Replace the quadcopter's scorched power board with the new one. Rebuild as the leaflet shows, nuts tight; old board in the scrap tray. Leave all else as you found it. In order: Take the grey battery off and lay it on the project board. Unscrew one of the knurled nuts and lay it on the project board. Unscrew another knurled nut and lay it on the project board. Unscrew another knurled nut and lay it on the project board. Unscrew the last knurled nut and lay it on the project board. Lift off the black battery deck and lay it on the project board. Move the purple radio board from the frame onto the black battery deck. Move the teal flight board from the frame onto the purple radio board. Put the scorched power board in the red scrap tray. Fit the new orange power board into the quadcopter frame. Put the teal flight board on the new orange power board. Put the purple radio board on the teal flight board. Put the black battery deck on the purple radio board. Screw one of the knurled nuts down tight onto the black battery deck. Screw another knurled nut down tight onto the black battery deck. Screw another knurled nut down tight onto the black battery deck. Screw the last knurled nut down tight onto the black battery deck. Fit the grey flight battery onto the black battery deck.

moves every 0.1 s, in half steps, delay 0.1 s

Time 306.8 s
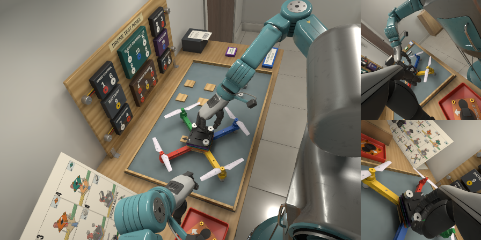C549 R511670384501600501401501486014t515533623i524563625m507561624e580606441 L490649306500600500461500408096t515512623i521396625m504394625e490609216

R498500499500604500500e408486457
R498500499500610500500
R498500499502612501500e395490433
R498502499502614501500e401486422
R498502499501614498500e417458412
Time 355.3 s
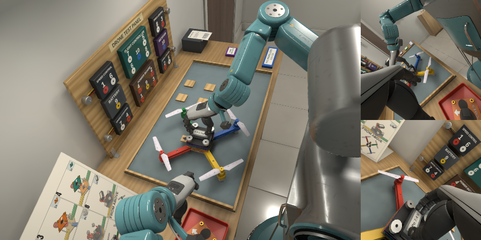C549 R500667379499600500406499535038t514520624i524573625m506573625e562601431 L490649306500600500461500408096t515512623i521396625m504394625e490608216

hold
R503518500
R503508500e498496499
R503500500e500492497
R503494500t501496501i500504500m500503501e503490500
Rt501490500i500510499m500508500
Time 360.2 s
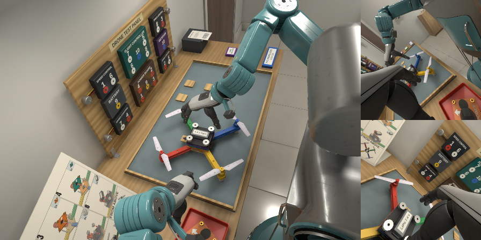C549 R506654381499600500407499536096t515488623i524604625m507606625e572593434 L490649306500600500461500408096t515512623i521396625m504394625e490608216

R546468523
R528482513
hold
R502500501
hold
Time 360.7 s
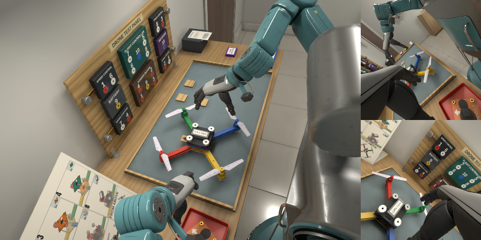C549 R515648386499600500407499536096t515488623i524605624m507606625e580592437 L490649306500600500461500408096t515512623i521396625m504394625e490608216

hold
R500500500
hold
hold
hold
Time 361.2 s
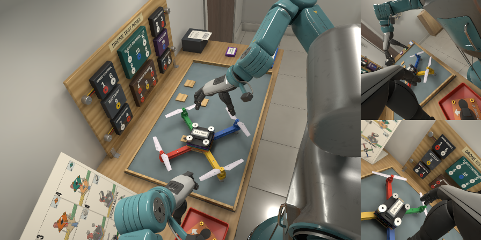C549 R515648386500600500407500536096t515488623i524605624m507606625e580592437 L490649306500600500461500408096t515512623i521396625m504394625e490608216

hold
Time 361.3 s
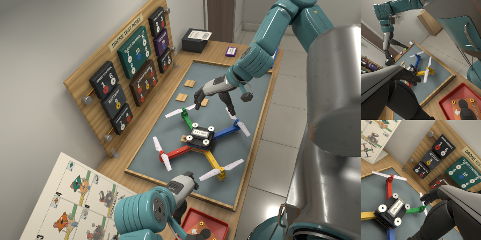C549 R515648386500600500407500536096t515488623i524605624m507606625e580592437 L490649306500600500461500408096t515512623i521396625m504394625e490608216

hold
hold
hold
hold
hold
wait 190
done
